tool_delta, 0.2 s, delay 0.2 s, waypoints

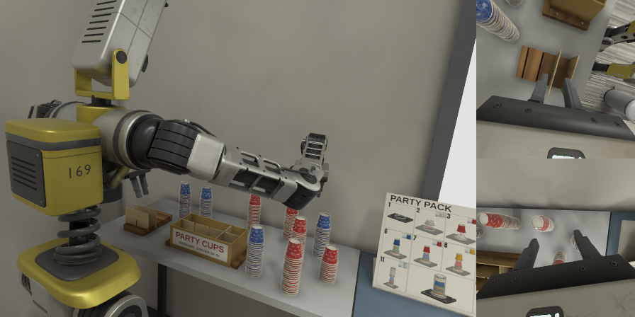R 272 332 1004, 7 92 40, 98 0 -18, 69. L -349 413 1095, 30 95 -12, -37 0 -93, 30. Base. Camera 555, 2 22 98, 100 -7 0

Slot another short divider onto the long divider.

R500500500500500500501 L486498496498500507500 B499500500
